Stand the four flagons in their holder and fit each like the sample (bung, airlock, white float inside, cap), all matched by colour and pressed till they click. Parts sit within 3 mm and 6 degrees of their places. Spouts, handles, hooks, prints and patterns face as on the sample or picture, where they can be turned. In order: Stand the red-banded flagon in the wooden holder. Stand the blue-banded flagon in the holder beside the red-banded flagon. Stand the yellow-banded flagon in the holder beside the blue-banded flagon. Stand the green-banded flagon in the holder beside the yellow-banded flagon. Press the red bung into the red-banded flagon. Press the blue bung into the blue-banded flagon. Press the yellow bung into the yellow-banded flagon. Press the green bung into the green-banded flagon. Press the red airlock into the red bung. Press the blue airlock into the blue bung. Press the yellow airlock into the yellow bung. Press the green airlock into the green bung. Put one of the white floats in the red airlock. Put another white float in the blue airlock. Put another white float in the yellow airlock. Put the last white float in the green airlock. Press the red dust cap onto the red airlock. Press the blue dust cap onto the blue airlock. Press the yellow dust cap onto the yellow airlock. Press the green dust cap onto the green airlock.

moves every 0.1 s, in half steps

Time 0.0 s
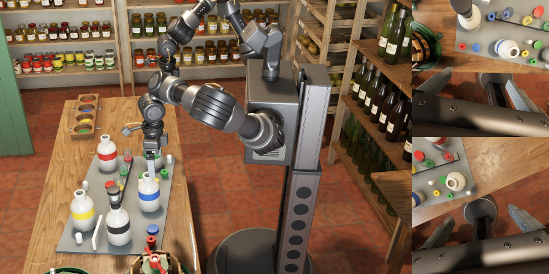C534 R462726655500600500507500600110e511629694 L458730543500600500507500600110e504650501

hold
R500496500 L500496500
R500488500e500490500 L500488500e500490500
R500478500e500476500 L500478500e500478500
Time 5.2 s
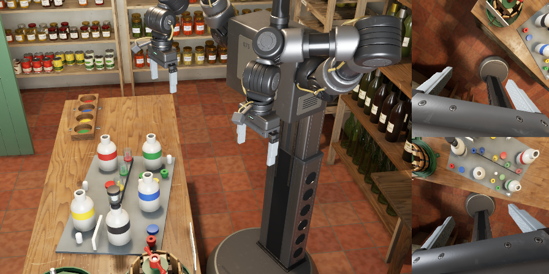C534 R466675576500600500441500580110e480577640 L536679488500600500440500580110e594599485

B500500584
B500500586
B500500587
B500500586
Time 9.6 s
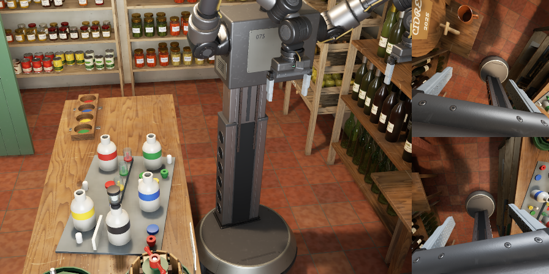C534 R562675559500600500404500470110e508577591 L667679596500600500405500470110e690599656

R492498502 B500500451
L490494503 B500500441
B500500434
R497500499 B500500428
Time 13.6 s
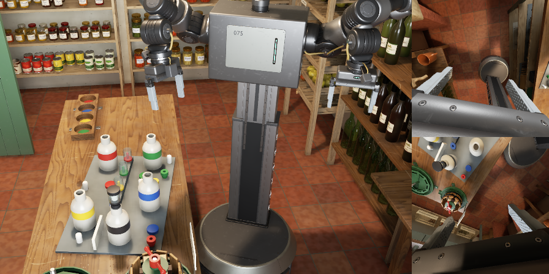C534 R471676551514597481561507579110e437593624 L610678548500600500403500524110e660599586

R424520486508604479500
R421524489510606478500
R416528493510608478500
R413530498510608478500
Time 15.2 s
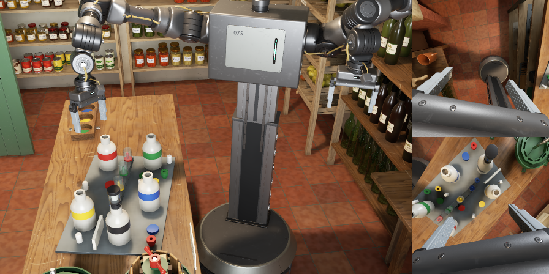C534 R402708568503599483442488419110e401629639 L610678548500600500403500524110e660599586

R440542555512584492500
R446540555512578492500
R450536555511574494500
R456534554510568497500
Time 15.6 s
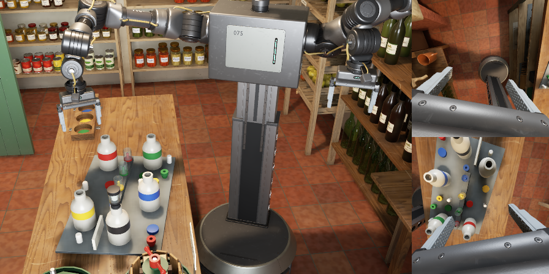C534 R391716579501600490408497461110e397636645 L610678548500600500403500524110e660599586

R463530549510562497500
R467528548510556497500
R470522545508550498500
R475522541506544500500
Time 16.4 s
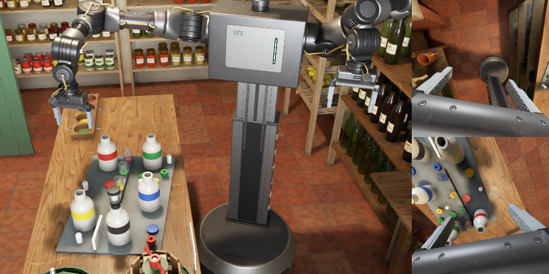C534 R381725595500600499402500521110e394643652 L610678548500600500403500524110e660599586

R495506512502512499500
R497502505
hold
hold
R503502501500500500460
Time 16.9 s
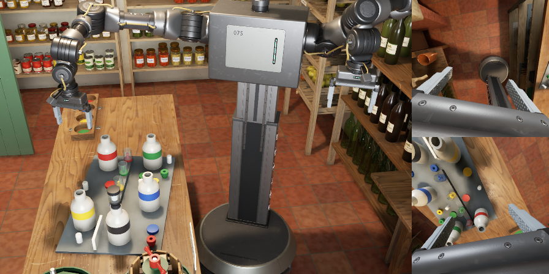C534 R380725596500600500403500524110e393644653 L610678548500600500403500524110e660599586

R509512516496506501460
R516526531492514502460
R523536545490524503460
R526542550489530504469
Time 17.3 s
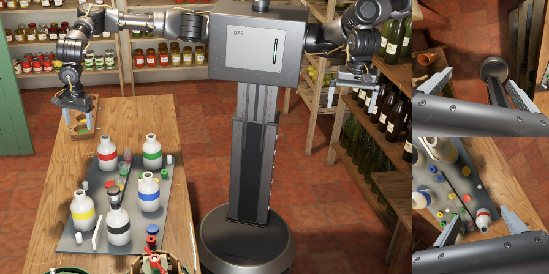C534 R382729600499600497405500531080e391648662 L610679548500600500403500524110e660599586

R526540549485532507500
R523538545485534507500
R521536541487534506500
R521534541488534508500
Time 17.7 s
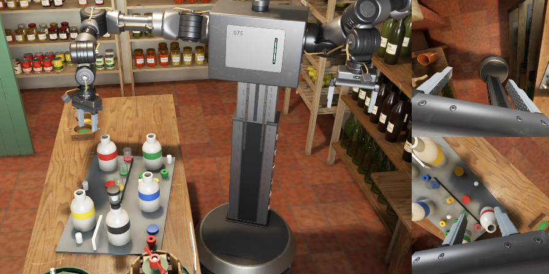C534 R387737610493599489415500552056e390656677 L610678549500600500403500524110e660599586

R521534540488532510500
R520536542488532510500
R520536544488534510500
R521538548490534509500
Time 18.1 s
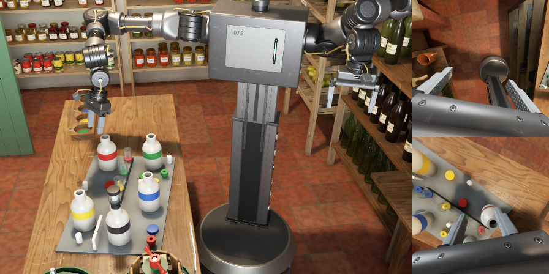C534 R392745619481597483432499573056e391661687 L610678548500600500403500524110e660599586

R524538549490530509500
R524540549492526509500
R519534540494520508500
R513526527497512505500
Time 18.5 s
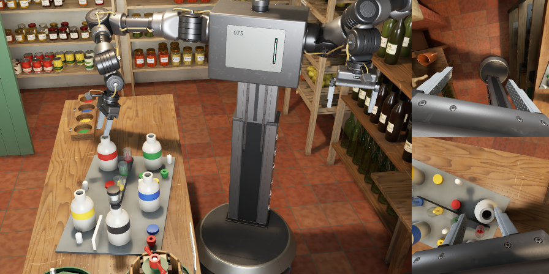C534 R396753629471594482447500585056e392663692 L610678549500600500403500524110e660599586

R507514515
R504506505500502500500
hold
hold
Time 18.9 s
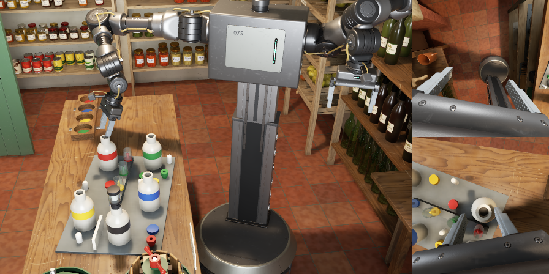C534 R397755630470594482449500586056e392664692 L610678548500600500403500524110e660599586

hold
R494516502
R489534506
R491544505
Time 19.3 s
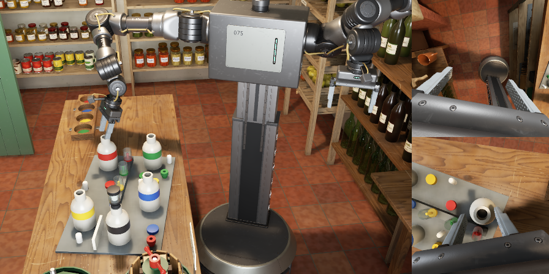C534 R396759631470594483449500586056e392664692 L610678548500600500403500524110e660599586

R497544503
R500536500
R502526499
R502514499
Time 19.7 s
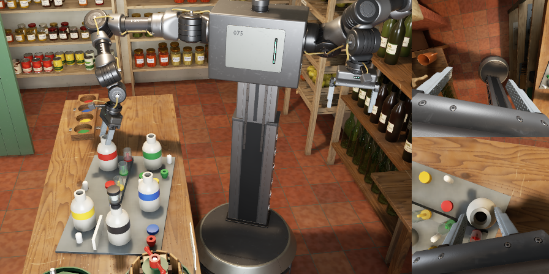C534 R396766631470594483449500586056e392664688 L610678548500600500403500524110e660599586

hold
hold
R500500500500500500469
hold
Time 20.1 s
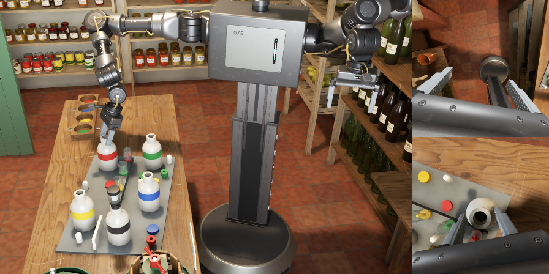C534 R396767631470594483449500586056e392664688 L610678549500600500403500524110e660599586

hold
hold
hold
hold
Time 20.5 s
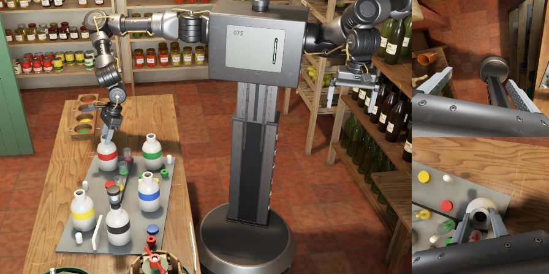C534 R396767631470594482449500586036e392664688 L610678549500600500403500524110e660599586

hold
hold
R498478507
R494456521500502500500
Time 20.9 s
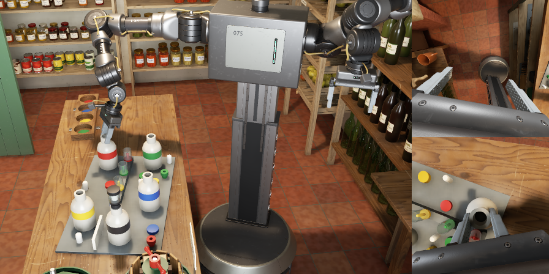C534 R395765632470594483449499586036e392664689 L610679548500600500403500524110e660599586

R482448550500506500500e519498586
R471450582498510501500e537496618
R464464606501512502500e549498629 Le500500500
R461476609499514503500
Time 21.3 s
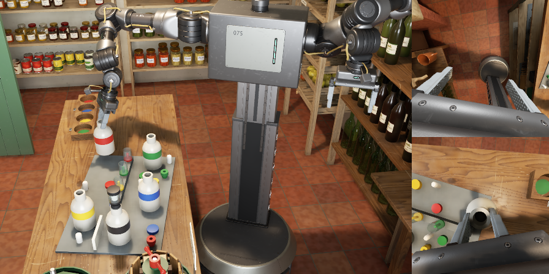C534 R389757649470594485455500589036e399664711 L610678549500600500403500524110e660599586

R459488609498516501500
R458490612500518500500
R460488611501520502500e567494588
R460486613501522502500e567494580
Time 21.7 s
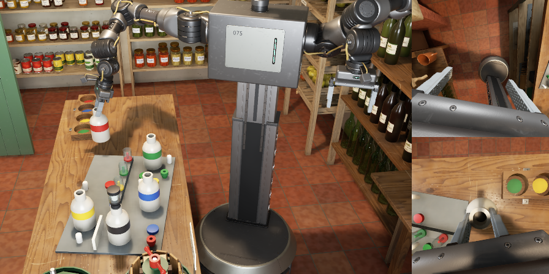C534 R381756669468594488465500594036e412663732 L609678548500600500403500524110e660599586

R462488613501522502500e564496570
R461490611501522502500e557492555
R461490611501522502500e554492546
R460490611500522500500e548490539
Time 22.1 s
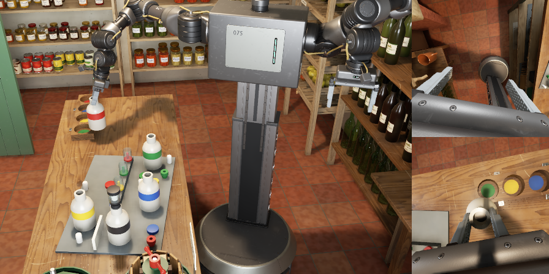C534 R372755695467594494482500598036e424662745 L610678549500600500403500524110e660599586

R461490611500522500500e542490533
R461490611501524502500e536492527
R462490613503524501500e527494521
R461490611503522501500
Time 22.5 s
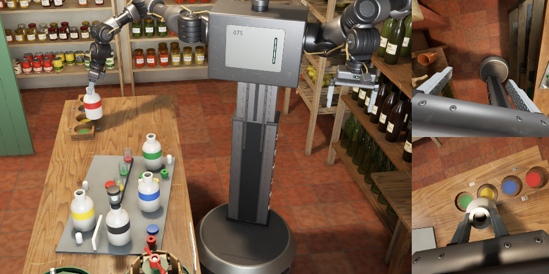C534 R363754718466594499498500600036e431661750 L610678549500600500403500524110e660598586

R460490611501522502500
R460488611501522502500
R462490613501520502500
R461490611503518501500
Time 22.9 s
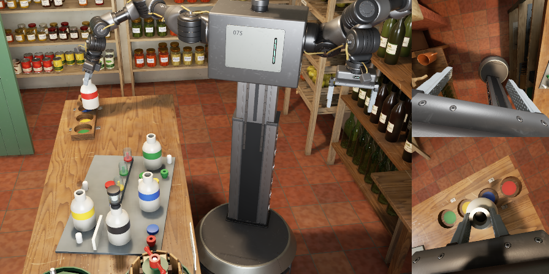C534 R355753741466594504513501599036e433661751 L610678549500600500403500524110e660599586

R461490611503518501500
R462492606500516500500
R465500597500514500500
R471504580503510501500
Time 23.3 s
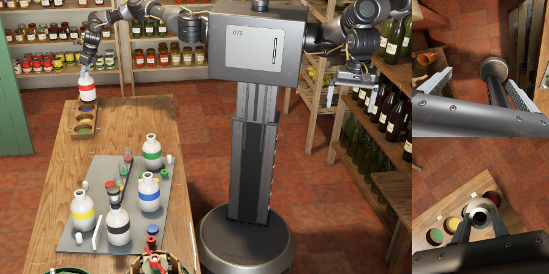C534 R347754762467594507523501597036e427663747 L610678549500600500403500524110e660599586

R481508558503506501500
R489510537503504501500
R497506516
hold
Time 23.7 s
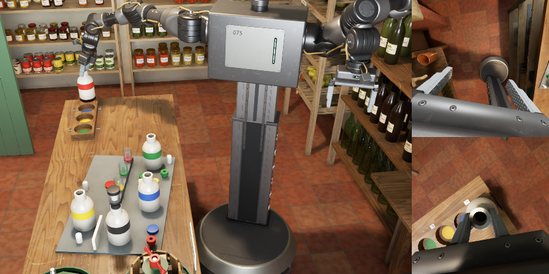C534 R344757769467594509525500597036e422668743 L609678549500600500403500524110e660599586

hold
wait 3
R504490501
hold
hold
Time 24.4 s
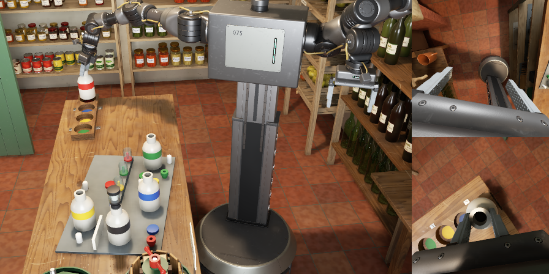C534 R345756769467594509525500597036e422667743 L609678549500600500403500524110e660599586

hold
hold
hold
R499494503
R497498505
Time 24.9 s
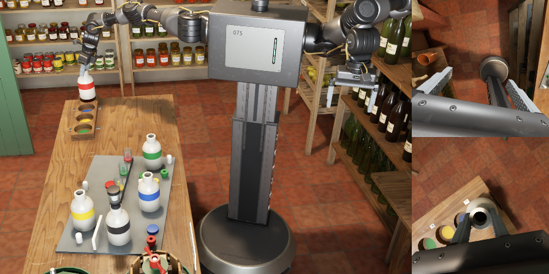C534 R345756770467594509525500597036e422668743 L609678549500600500403500524110e660599586

R497504503
R500512500
R502514499
R504512499
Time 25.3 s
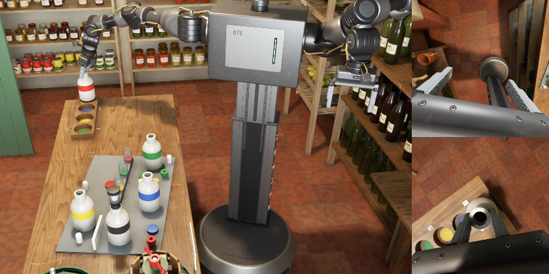C534 R344760770467594509525500597036e421671741 L609678549500600500403500524110e660599586

R504514499
R502516499
R502518499
R502518499
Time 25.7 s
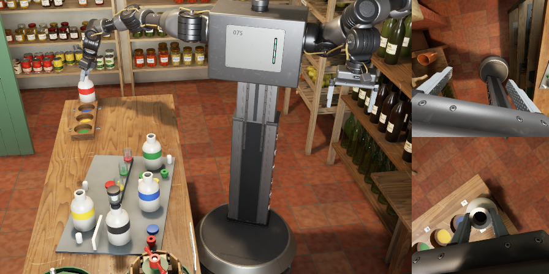C534 R344765770467594509525500597036e420675739 L610678549500600500403500524110e660599586

R502514499
R502508499
R502502499
hold
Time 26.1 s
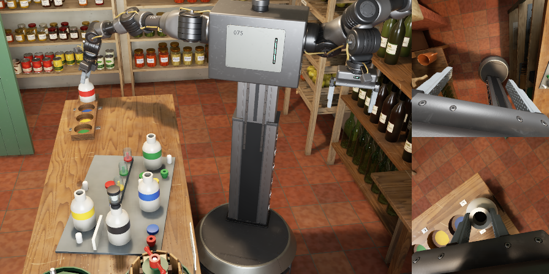C534 R344767770467594509525500597036e419677738 L610678548500600500403500524110e660599586

hold
hold
hold
R500496500500500500500
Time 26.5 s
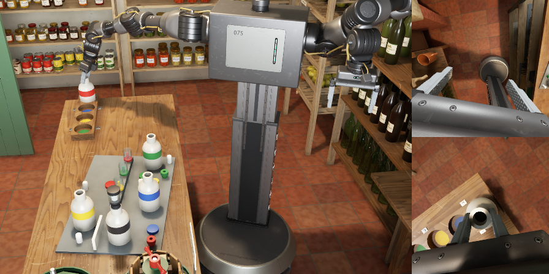C534 R344767770466594509525500597036e419677738 L610679548500600500403500524110e660599586

hold
hold
hold
R502494499
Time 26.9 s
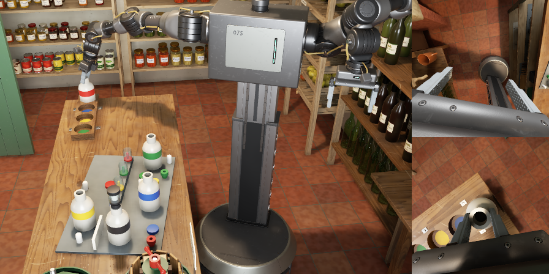C534 R344767770467594509525500597036e419677738 L610678549500600500403500524110e660599586

hold
hold
hold
hold
R502498499500500500516
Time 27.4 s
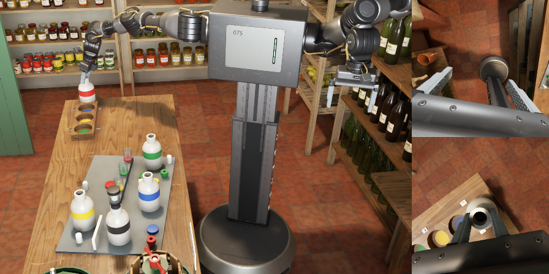C534 R344767770467594509525500597036e419677738 L610678549500600500403500524110e660599586

hold
hold
hold
R500490500
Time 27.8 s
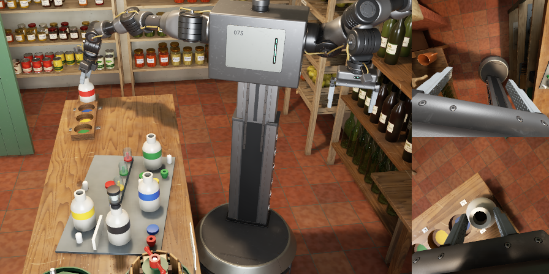C534 R344767770467594509525500597052e419677738 L610679548500600500403500524110e660599586

R500470500
R507454489
R519444467500496500500
R533448439499492498500
